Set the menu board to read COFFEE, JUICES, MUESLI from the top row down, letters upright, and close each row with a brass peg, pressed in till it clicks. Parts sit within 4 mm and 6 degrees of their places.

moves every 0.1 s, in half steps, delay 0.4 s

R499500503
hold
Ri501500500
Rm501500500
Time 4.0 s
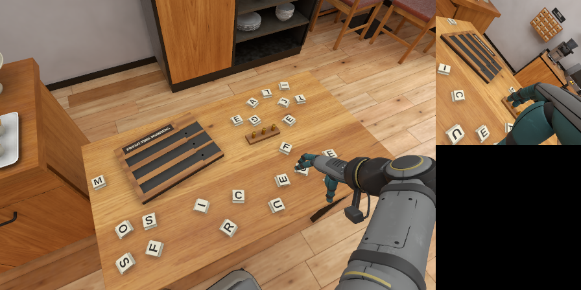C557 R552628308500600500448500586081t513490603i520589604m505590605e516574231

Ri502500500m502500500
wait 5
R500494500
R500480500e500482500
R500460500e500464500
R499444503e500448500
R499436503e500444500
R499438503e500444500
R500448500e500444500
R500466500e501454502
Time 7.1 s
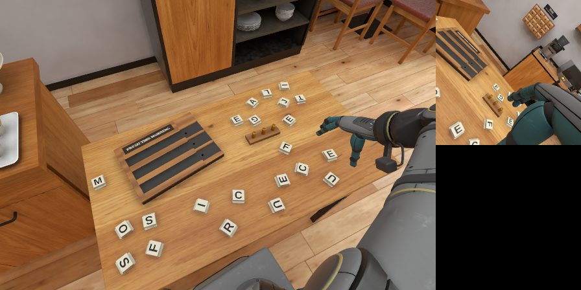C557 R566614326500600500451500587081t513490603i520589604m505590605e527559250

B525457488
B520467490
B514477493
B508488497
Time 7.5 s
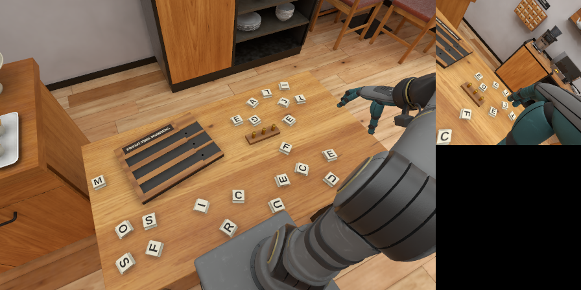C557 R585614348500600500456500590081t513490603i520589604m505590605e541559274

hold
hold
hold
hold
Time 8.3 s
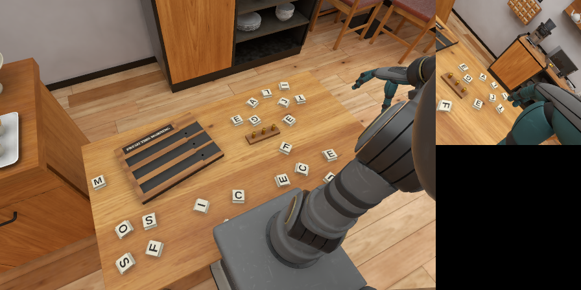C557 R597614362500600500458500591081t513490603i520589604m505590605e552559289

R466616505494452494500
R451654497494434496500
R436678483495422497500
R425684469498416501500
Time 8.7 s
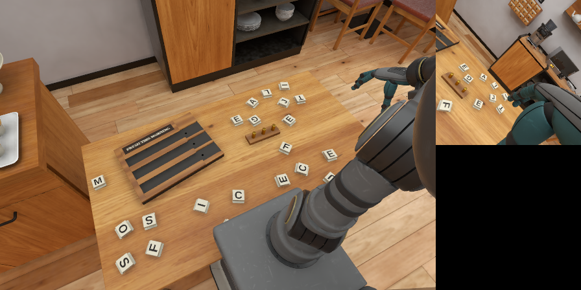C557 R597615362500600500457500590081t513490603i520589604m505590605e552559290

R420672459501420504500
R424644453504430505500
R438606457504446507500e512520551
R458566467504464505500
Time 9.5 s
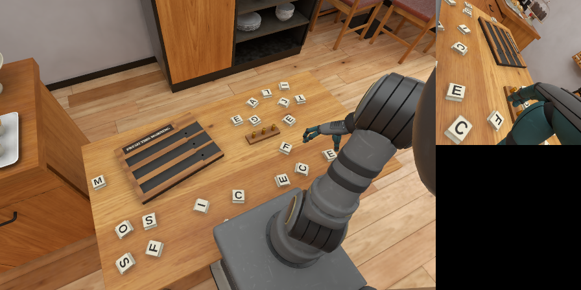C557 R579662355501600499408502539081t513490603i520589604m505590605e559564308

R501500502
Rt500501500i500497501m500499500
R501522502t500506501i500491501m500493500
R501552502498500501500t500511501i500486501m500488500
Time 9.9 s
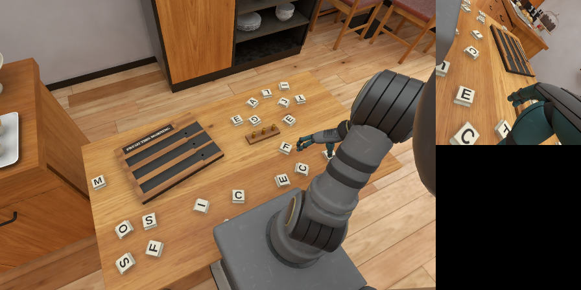C557 R576666352500600500405500531081t513490603i520589604m505590605e559565310

R499582503t500515501i500488500m500488500
R499594504t500513500i500490500m500488500
R499578503t500510500i500496500m500489500
Ri500495500m500495500
R500520500t500502500i500501500
Rt500506500i500498500m500499500
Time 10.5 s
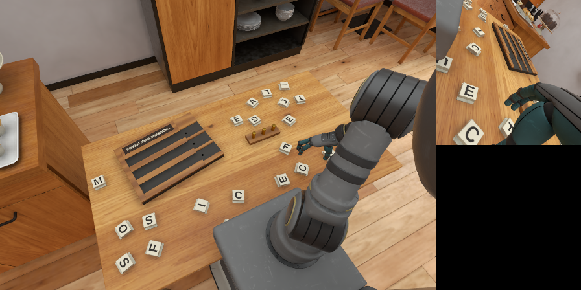C557 R576672352500600500405500531066t513500605i520576606m505579605e561568314

Rt500501500i500498500m500498500
Rt500505500i500497500m500497500
Rt500498500m500499500
Rt500499500
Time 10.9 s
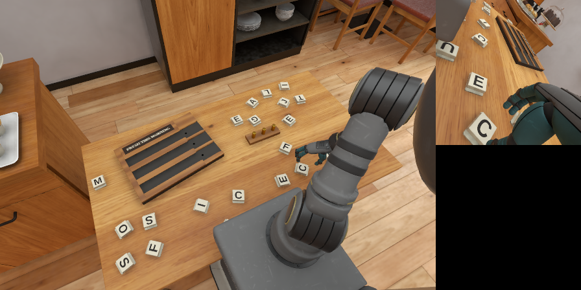C557 R576682353500600500405500531049t513509605i520571605m505571605e565572320

R499498503t500498500
hold
hold
R501498502
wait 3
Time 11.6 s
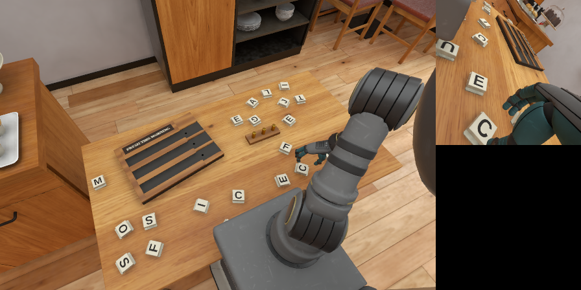C557 R576682353500600500405500531046t513510605i520568606m505569605e565572321

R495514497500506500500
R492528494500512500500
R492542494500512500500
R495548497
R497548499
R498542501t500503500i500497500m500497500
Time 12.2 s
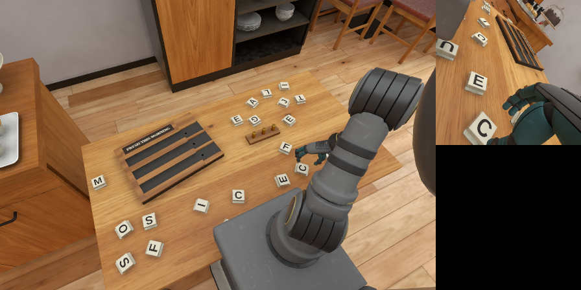C557 R576683353500600500405500532046t513510605i520568606m505569605e565572321

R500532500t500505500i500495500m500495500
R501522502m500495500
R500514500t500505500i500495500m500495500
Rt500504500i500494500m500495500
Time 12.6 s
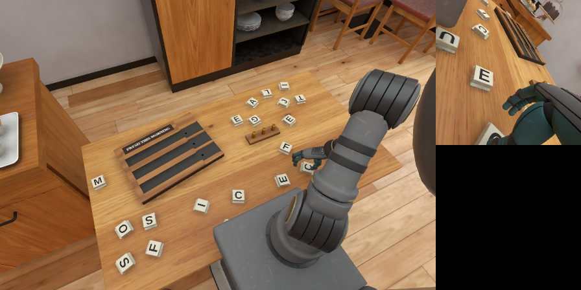C557 R575691352500600500407500536046t513510605i520568606m505569605e567576324

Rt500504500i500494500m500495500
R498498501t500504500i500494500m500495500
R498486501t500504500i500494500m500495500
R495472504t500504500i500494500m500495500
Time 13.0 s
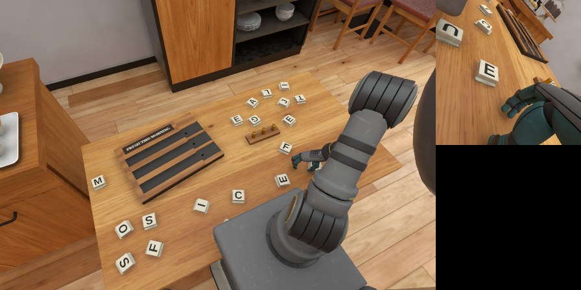C557 R575694352500600500407500536035t513516605i520563606m505563605e569579326

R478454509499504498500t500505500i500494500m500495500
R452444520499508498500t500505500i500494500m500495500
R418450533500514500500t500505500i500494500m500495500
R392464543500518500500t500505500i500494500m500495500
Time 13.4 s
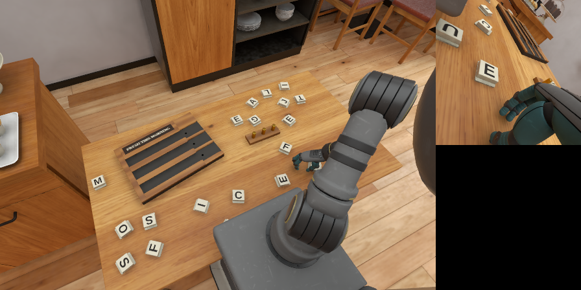C557 R575694352500600500407500536024t513520605i520555606m505557605e569578326

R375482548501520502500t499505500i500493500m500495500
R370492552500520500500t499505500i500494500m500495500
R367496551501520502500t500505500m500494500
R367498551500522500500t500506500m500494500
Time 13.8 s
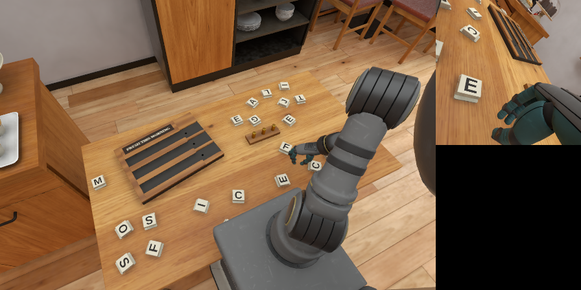C557 R566686355501600500409501541012t513525605i520549606m505551605e563572321

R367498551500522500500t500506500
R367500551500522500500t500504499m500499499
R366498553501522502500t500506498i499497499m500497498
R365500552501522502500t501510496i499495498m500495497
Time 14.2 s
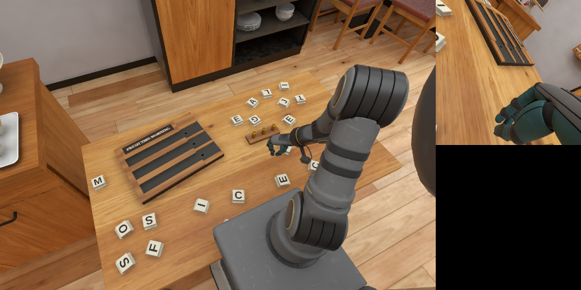C557 R546684364500600500414501551000t513531605i520542606m505545606e556569319

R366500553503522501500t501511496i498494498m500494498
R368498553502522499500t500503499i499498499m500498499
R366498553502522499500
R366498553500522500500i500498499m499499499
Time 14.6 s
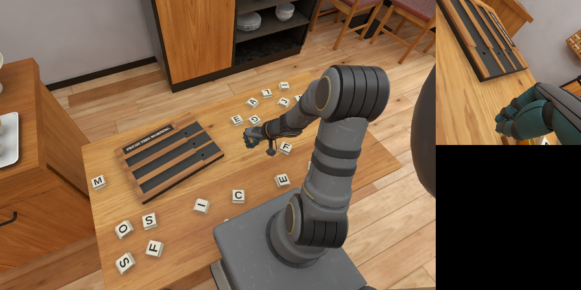C557 R524684372500600499421501561000t513535604i520542606m505542605e549569320

R366498553501520502500
R366498553501520502500
R368498553503520501500
R372500552502522499500i500501500
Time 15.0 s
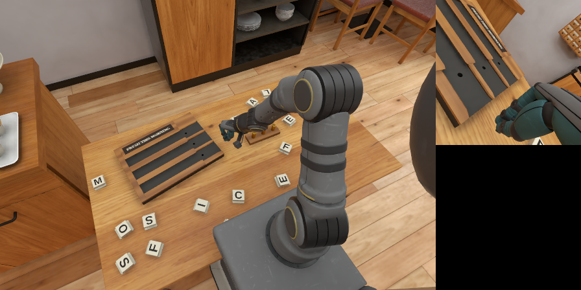C557 R503684380501600499429501571000t512534604i519540605m506541605e541571323

R393502545502518499500m500498500
R419504536502514499500
R453504523503508501500
Rt501504498
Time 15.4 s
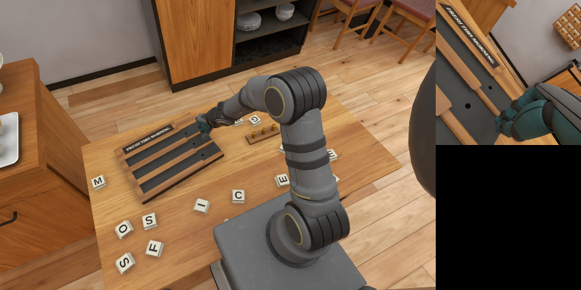C557 R481684388500600499438501578000t512534604i520539605m505541605e530577327

Rt501503499m500499499
hold
hold
hold
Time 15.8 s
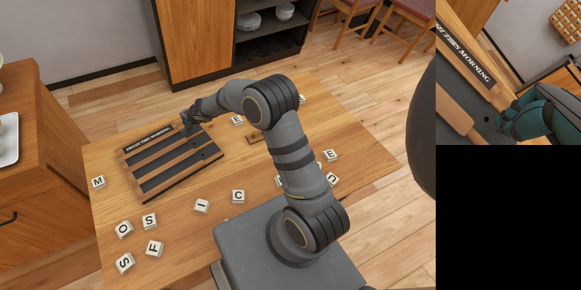C557 R468685393501600499444501583000t512534604i519540605m505541605e520583329

hold
hold
R503500501
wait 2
R525498494500496500500t500501499i501504501m500501500
R551498484500492500500t500491500i503516503m501512501
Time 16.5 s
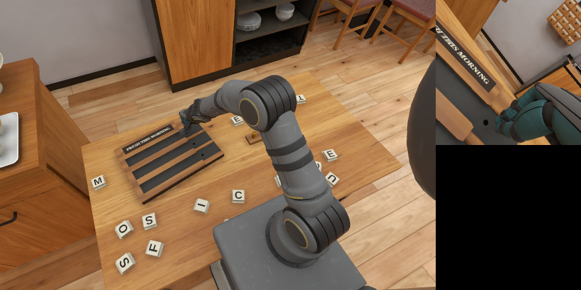C557 R468685393500600500444500583000t512533604i519540605m505541605e519583329

R588496472500486500500t500480500i503525502m501522501
R612498464500482500500t500477500i502526500m500524500e572460494
R628498459500480500500i499515498m500518500e591460494
R633498455498478501500i498510498e599464494
R635498455498476501500e598470490
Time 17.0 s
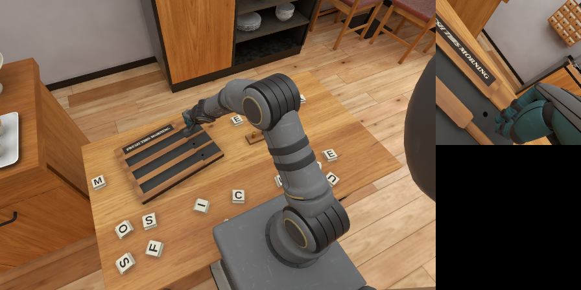C557 R472685392500600500442500581003t512530604i521545606m506546605e521582329

R637500454497476499500e589474484
R636500452497476499500e577476479
R636500452497478499500
R636500452498478501500
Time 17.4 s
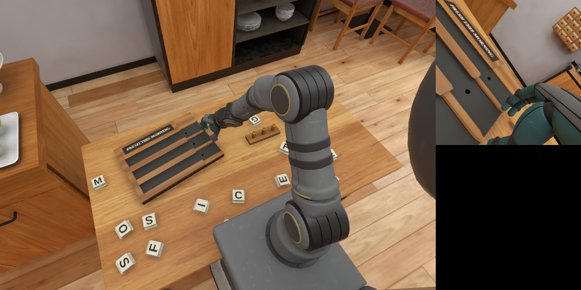C557 R492685386500600500433500574044t512510604i520567606m506568606e532576327

R637500454498478501500
R637500454498478501500
R635500457499478498500
R637500454499478498500
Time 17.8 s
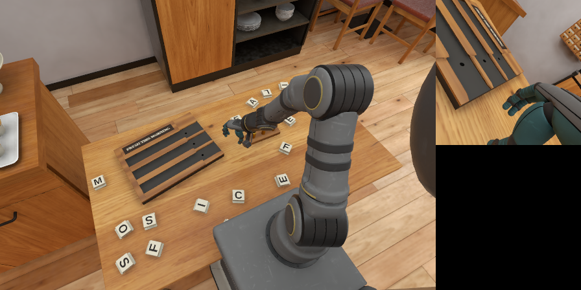C557 R514684379500600500424500565047t512509604i520569606m506568606e545571324

R637500456499476498500
R637498456498476501500
R637498456498476501500
R637500456497478499500
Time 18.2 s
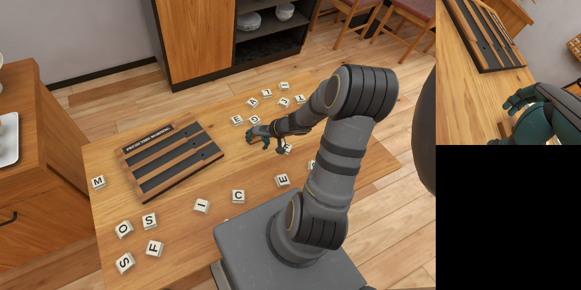C557 R536684371500600500417500555047t512509604i520569606m506568606e553570321

R637500456497478499500
R635500455497478499500
R631498456499478498500
R610498465500482500500
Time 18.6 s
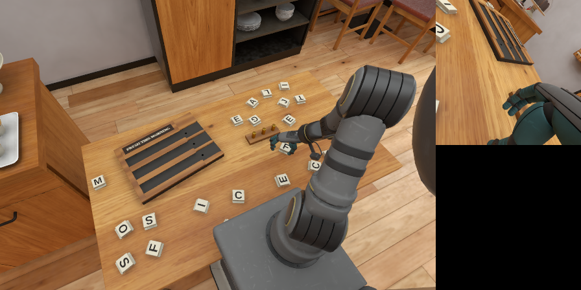C557 R557684364500600500410499544047t512509604i520569606m506568606e560571320

R582498474500486500500
R548500485
R523500493
hold
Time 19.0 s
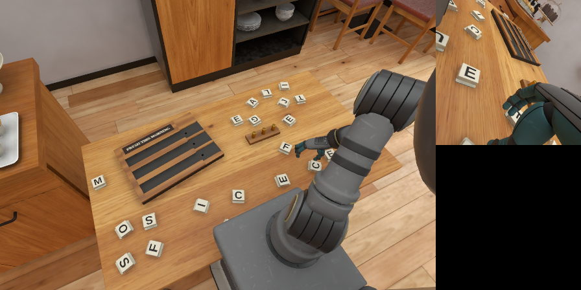C557 R579684357500600500405500533047t512509604i520569606m506568606e568574321

hold
hold
hold
hold
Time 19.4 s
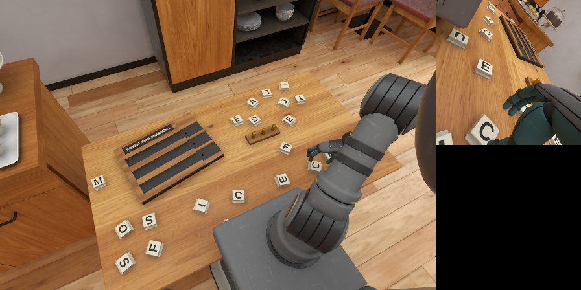C557 R587684354500600500404500528047t512509604i520569606m506568606e573577322

R496498501
hold
hold
R499500503
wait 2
R500510500499504498500
R500522500499506498500
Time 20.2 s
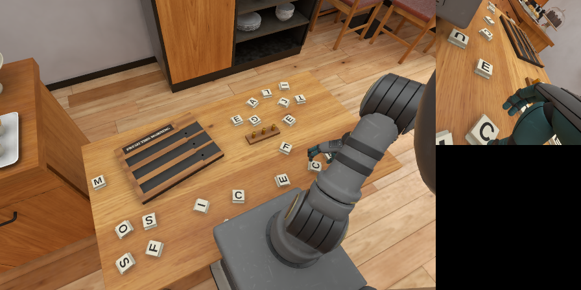C557 R587684354500600500404500528047t512509604i520569606m506568606e572576322

R500536500500506500500
R501542502500504500500
R501544502
R498540501t501504501i500497500m500497500
R498532501t501506501i500495500m500494500
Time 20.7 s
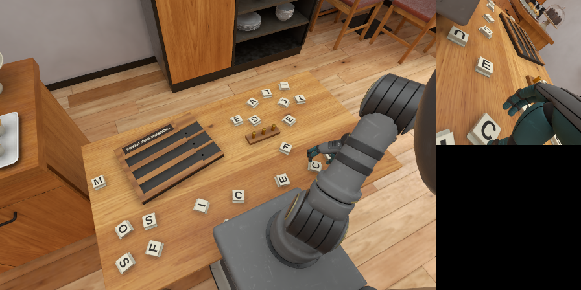C557 R587686354501600500405501530047t512509604i520569606m506568606e573577322

R498522501t501506500
R500512500t500505500i500495500m500494500
R500506500t500505500i500495500m500494500
Rt500499500i500494500
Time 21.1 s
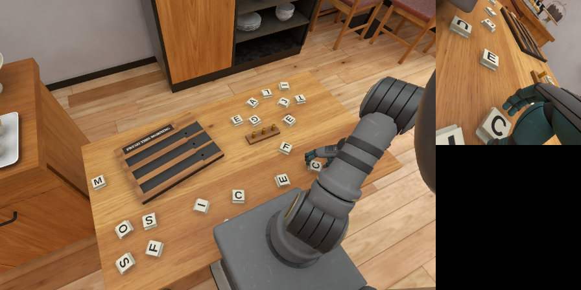C557 R587693354500600500405500531044t512511605i520567606m506567606e576581325

R500500500i500494500m500499500
R500490500t500505499i500498499m500498499
R496476501t501514498i499497499m499497499
R476454510500504500500t501521496i499495499m499494498
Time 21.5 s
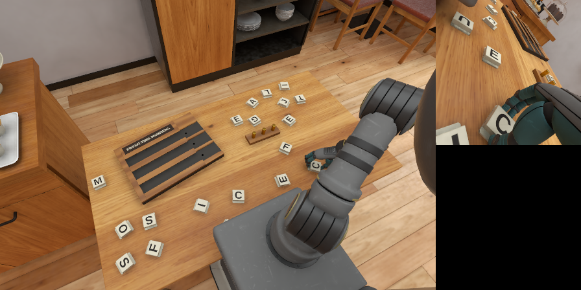C557 R587694354500600500405500531034t513515605i520562606m506561606e577583326

R449442518500508500500i499493499m499493498
R415448529500514500500i499491498m500491497
R390464535498516501500
R372482541498520501500
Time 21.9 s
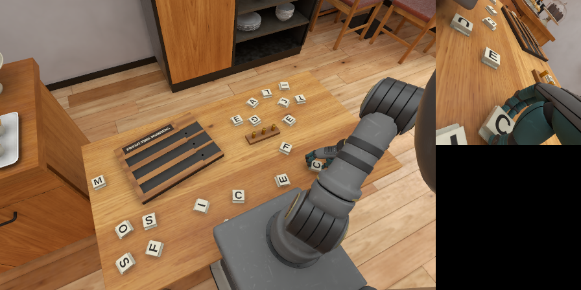C557 R587693355500600500405500531032t513516605i520560605m505560605e576582325

R367492543498520501500
R365498545501522502500
R365498545501522502500
R365498545501522502500
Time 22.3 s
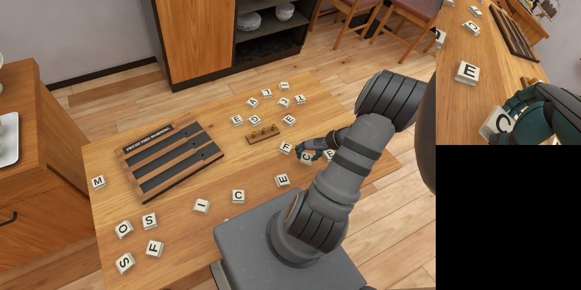C557 R574685359501600500408501538031t513517605i520560605m505560605e569574321

R365498543500520500500
R365498543500520500500
R365500543500520500500
R365500543502522499500
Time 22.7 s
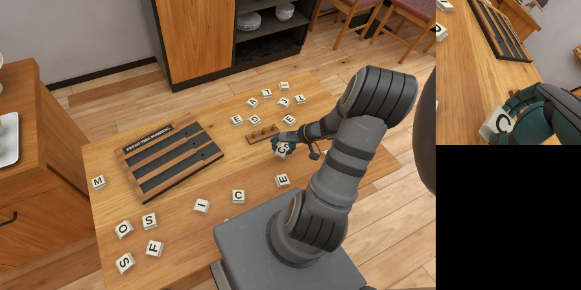C557 R552684366500600499413500549031t513517605i520560605m506560605e561571320

R365500545502522499500
R363498546501522502500
R363498546501520502500
R365498545501520502500
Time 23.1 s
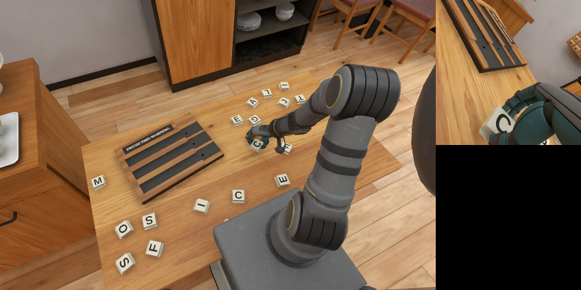C557 R530684373501600499419501559031t513517605i520560605m506560605e554570321

R365498545502520499500
R365498545502522499500
R364498548502522499500
R364498548503522501500
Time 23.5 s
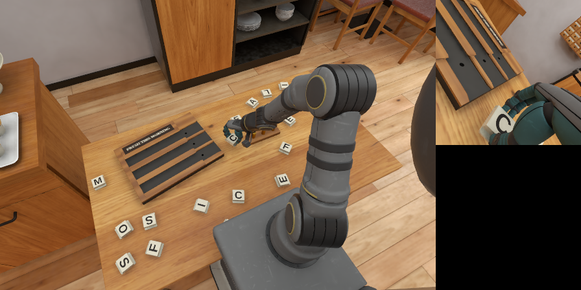C557 R508684380500600499427501568031t513517605i520560605m506560605e547572324

R368498548503520501500
R391500539503516501500
R417502531503512501500
R452504520
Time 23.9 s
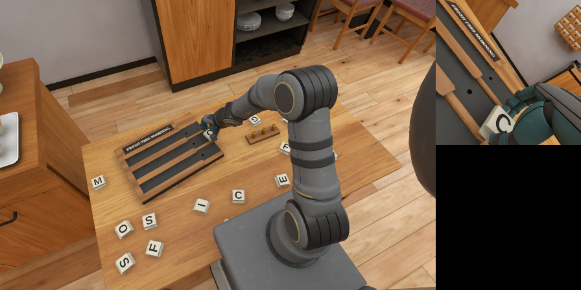C557 R487685387501600499436501577031t513517605i520560605m506560605e534576328

R479502513502504499500
hold
hold
hold
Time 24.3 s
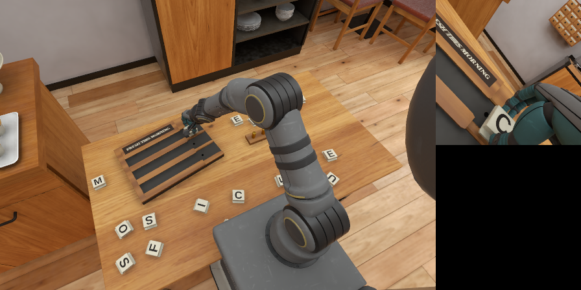C557 R469685393500600499443501582031t513517605i520560605m506560605e522582329

hold
hold
hold
R503498501
R504498501
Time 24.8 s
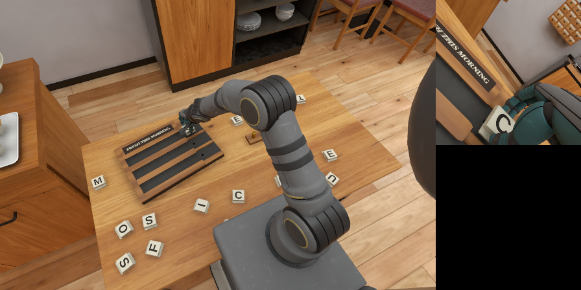C557 R467685394501600500444500583031t513517605i520560605m506560605e519584329

hold
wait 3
R496510501501500502500
R492520501
R492526501
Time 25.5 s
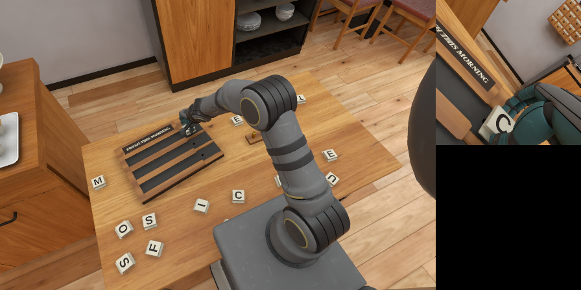C557 R468685394500600500444500583031t513517605i520560605m506560605e519584329

R494524502501500502500t501513497i500493498m500493498
R498516501t500505500i500498500m500498500
R500510500t500499500i500501500m500501500
Rt500499500i500502500
R500502500t500498500i500502500m500502500
